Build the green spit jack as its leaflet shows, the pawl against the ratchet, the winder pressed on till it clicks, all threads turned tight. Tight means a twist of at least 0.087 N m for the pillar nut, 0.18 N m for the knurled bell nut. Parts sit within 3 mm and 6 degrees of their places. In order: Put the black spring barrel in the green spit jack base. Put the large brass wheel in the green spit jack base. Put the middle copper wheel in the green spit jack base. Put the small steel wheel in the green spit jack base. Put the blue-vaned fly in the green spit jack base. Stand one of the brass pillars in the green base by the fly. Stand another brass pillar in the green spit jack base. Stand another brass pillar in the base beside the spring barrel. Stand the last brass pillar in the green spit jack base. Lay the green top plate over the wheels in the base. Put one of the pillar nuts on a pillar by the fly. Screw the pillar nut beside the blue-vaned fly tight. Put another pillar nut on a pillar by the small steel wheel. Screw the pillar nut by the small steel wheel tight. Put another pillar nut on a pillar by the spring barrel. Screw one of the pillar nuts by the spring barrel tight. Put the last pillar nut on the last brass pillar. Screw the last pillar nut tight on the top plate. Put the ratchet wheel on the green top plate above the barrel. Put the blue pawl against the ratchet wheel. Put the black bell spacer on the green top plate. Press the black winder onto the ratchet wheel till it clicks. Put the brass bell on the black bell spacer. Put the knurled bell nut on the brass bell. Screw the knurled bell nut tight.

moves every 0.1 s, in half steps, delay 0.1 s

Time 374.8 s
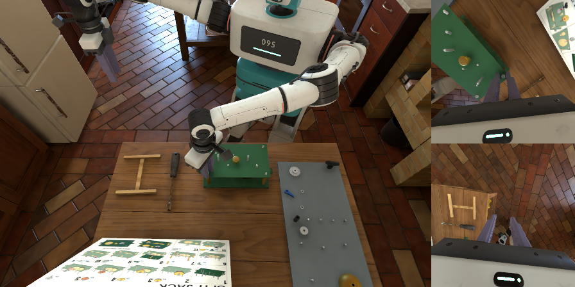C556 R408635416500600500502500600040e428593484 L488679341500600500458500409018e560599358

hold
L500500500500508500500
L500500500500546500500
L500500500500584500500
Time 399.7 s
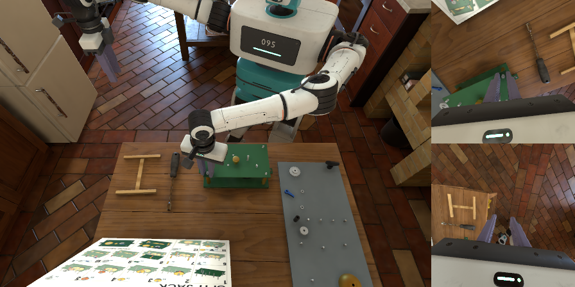C556 R408635416500600500502500600040e428593484 L488680341500600500401500512018e561604356

L500500500500396500500
L500500500500396500500
L500500500500396500500e496484507
L500500500500394500500
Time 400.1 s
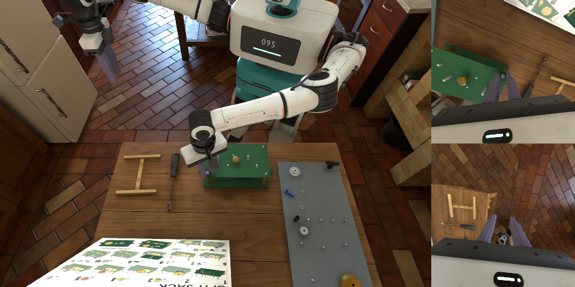C556 R408635416500600500502500600040e428593484 L488680341500600500422500437018e561602357

L500500500500402500482
L501500501500440500500
hold
hold
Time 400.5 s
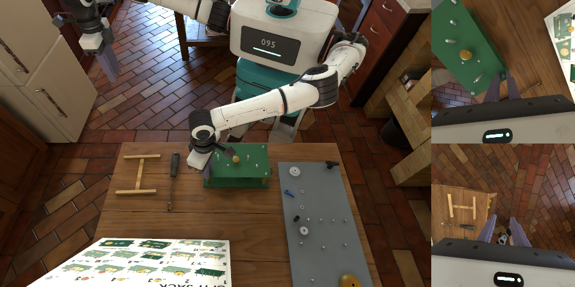C556 R408635416500600500502500600040e428593484 L488680341500600500460499409009e561600358

L500500500501506499500
L500500500501544499500
L500500500500584500500
L500500500500602500500
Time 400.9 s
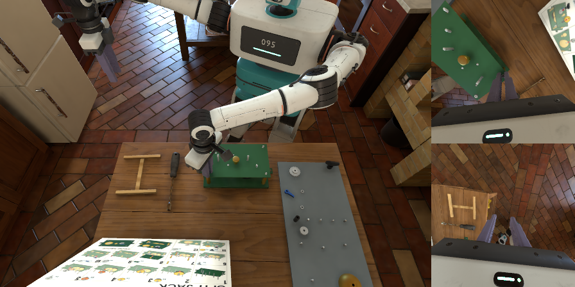C556 R408635416500600500502500600040e428593484 L488680341500600500432500427009e560602357

L500500500500606500500
L500500500500606500500
L500500500500604500500
L500500500500604500500
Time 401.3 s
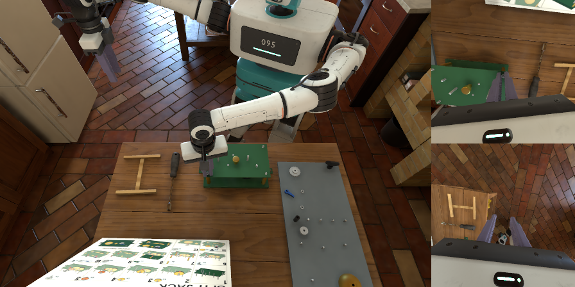C556 R408635416500600500502500600040e428593484 L488680341500600500400500498009e561604357

L500500500501604501500
L500500500500604500500
L500500500500606500500
L500500500500606500500
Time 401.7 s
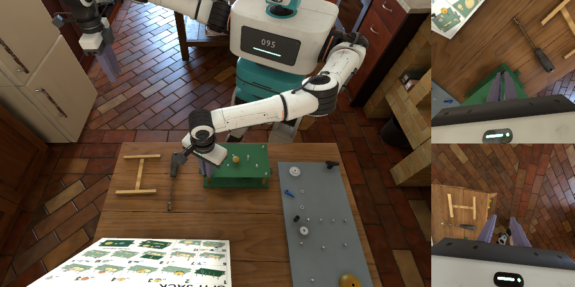C556 R408635416500600500502500600040e428593484 L488680341500600500430500571009e561606356

L500500500500604500500
L500500500500604500500
L500500500500606500500
L500500500500606500500
